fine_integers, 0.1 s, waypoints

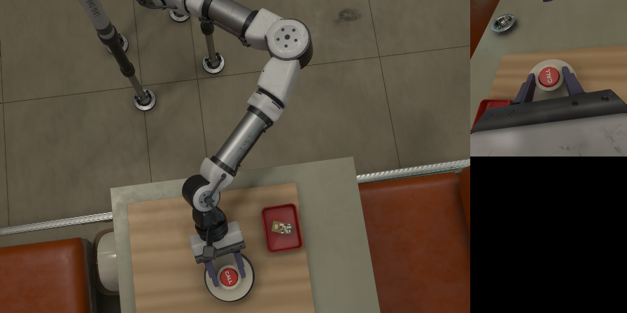R 907 -180 938, 80 -17 -58, -20 -98 1, 52. Camera 861 -134 2121, -15 8 -98, 49 87 0
90682,-18041,93764,26930,-2638,13933,5217

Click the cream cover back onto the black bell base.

90686,-18006,93964,26915,-2670,13928,7418
